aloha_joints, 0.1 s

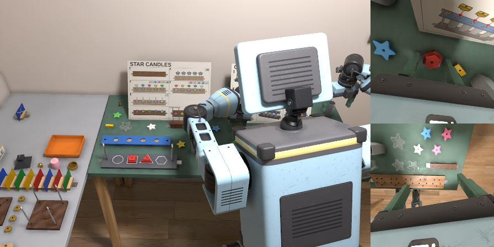R joints 137 80 -79 126 -70 111 -130, 351 -378 254, -1 0 -100, 0 -100 0, 110. L joints 111 4 -94 70 84 -84 49, 546 -23 18, 0 1 -100, -31 -95 -1, 55. Torso joints 380. Base. Camera -543 535 1164, 70 -19 -68, -24 -97 1
[1.941, 0.067, -1.636, 1.229, 1.464, -1.462, 0.859, 0.50, 2.393, 1.404, -1.386, 2.198, -1.214, 1.941, -2.274, 1.00, 0.380, 0.000, 0.000, 0.000]

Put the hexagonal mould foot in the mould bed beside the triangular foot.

[1.940, 0.067, -1.636, 1.229, 1.463, -1.462, 0.859, 0.14, 2.393, 1.404, -1.386, 2.198, -1.214, 1.941, -2.274, 1.00, 0.380, 0.000, 0.000, 0.000]
